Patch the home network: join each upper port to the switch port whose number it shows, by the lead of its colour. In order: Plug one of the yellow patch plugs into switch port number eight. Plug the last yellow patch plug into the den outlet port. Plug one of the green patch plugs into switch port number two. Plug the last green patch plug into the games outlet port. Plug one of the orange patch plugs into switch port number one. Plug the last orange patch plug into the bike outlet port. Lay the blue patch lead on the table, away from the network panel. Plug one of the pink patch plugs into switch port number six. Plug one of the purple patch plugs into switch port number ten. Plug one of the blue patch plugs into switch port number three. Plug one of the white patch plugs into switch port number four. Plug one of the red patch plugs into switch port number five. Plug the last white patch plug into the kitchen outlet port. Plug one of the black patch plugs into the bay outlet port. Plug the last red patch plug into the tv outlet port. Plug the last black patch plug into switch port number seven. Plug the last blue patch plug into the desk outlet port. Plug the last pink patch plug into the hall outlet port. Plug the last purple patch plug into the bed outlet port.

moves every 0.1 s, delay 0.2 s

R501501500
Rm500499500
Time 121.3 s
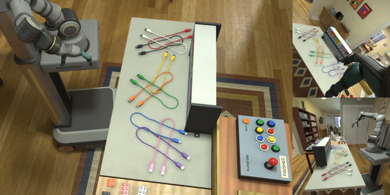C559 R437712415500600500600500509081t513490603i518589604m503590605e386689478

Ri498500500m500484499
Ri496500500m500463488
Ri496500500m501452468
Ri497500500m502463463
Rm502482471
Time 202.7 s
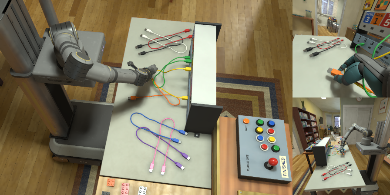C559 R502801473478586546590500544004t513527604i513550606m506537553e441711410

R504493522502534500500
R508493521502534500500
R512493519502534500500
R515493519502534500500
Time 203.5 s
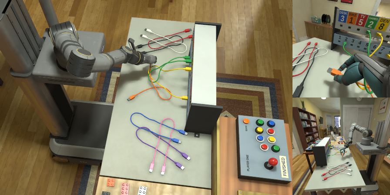C559 R508796487516584553596500471004t512527604i513550606m506537553e448711413

R516493518501533499500
R516493519501534499500
R516494520501534499500
R517494520501534499500
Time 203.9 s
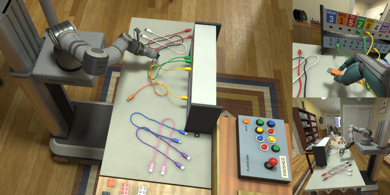C559 R514793492534583545579501438004t512527604i513550606m506537553e460717420

R520495517501534499500e536524543
R523497514500535499500t503512496m500501500e532524544
R529500509500535498500
R533503505500535498500
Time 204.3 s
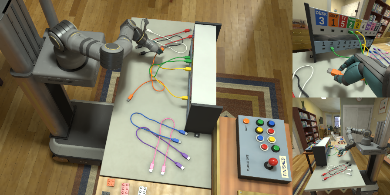C559 R520791497549582530550501414004t512528604i513550606m506537553e473725433

R536506502500534498500e519511548
R537506501500534499500e515501548
R536506500500531499500e512496549
R535504500500526498500e508493544
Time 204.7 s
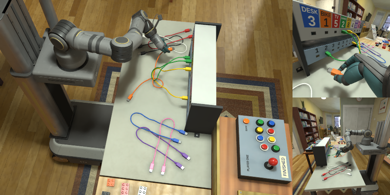C559 R531792498558581509515500401004t513528604i513550606m506538553e480731449

R532503499500518498500e504492533
R529502498500511499500
R523501497
R517501498
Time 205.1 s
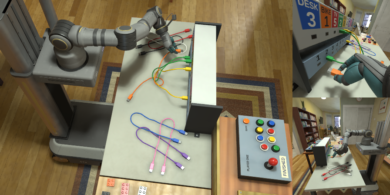C559 R541793497560580494491500400004t513528604i513550606m506538553e482730462

R511501499501501500500
hold
hold
hold
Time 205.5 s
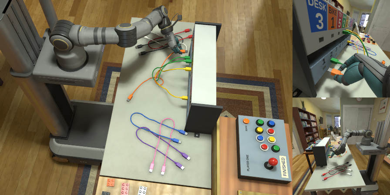C559 R545792497560580493488500401004t513528604i513550606m506538553e482730464

hold
R505501499
R508501498
R510501498
R511502498
R511502499
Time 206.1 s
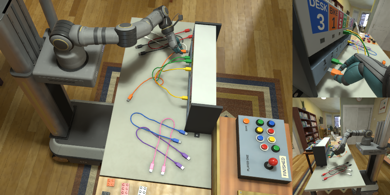C559 R546792496560580493488500401004t513528604i513550606m506538553e482731464

R510502499
hold
hold
hold
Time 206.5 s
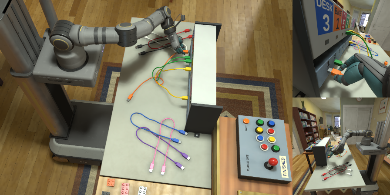C559 R549792496560580493488500401004t512528604i513550606m506538553e482731465

hold
R505501500500502500500t504520493i504480491
R507501502500505500500t505530486i506470483m500499501
R509501503500507500500t506533483i507467480
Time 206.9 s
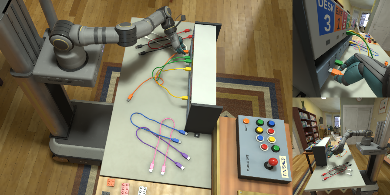C559 R549792496560580493488500401003t512528604i513550606m506538553e482731466

R510501503500508500500t507533483m499500500
R511501503500508500500
R511501503500508499500
R513501502500508499500m500500499
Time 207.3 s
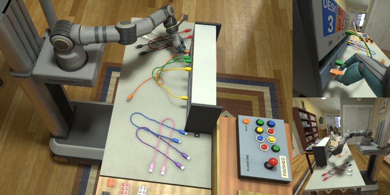C559 R551792496559580488480500402002t511529604i513550606m505538553e482733471

R514502502500508499500
R515502502500506500500
R514502502500505500500t510530484
R514502502
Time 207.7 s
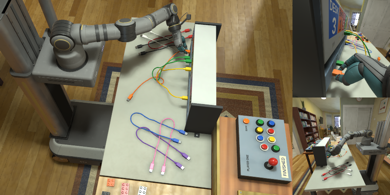C559 R552792497557580483471500404001t509531603i513551606m505538553e482736477

R516502502t508529484
R516502501
R514503501
hold
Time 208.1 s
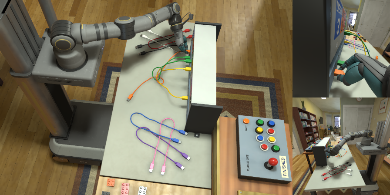C559 R554791497557580481468500405000t504534601i513553606m505538552e481737481

hold
hold
R505503501t510520491i506471486
R501503501t504507498i502489497
R500503501t500499500i500501500
